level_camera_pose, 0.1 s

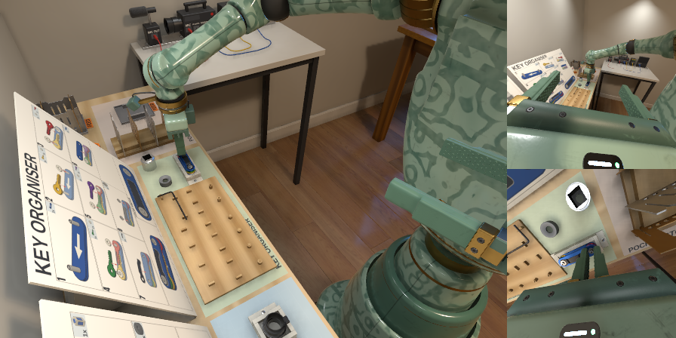R -177 531 636, 0 100 1, -28 0 96, 10. L 179 223 236, -67 7 74, 74 12 66, 110. Base. Camera 577, 1 69 73, 100 -1 0
R456633409500600501472500596010 L545556309433507574574512566110 B500500500

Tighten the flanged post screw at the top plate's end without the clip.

R456633409500600501455499589010
